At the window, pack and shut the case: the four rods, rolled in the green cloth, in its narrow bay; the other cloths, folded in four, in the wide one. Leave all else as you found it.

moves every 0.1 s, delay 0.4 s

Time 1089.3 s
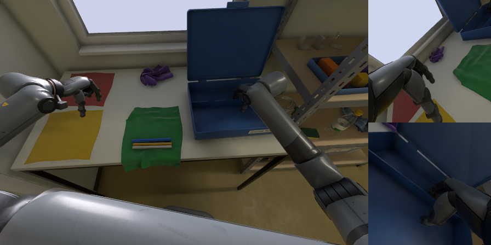C557 R566641366501600495490505599058t517509623i527584625m506584625r487540567e595604260 L418615352512598517464520409054t509528614i524450622m506464573r488467567e377570236 E510556

R500503499
R500505499
R500505500
R500506500
R500506499
R500500500
hold
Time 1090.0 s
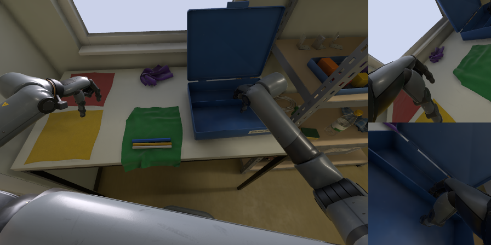C557 R566642366500600495490505599058t517509623i527584625m506584625r487540567e595604260 L418615352512598517464520409054t509528614i524450622m506464573r488467567e377570236 E510556

hold
R500500499
hold
hold
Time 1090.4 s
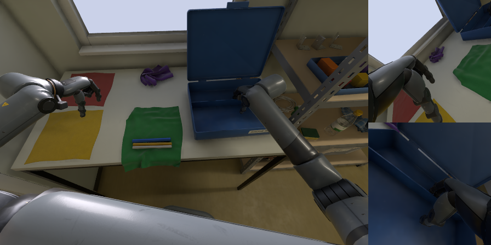C557 R566643367500600495490505599058t517509623i527584625m506584625r487540567e595605260 L418615352512598517464520409054t509528614i524450622m506464573r488467567e378571236 E510556

R501499500 L506500501
R500498500 L512500502499500500500
R500496500 L520500503
R500495500 L527500503498499500500
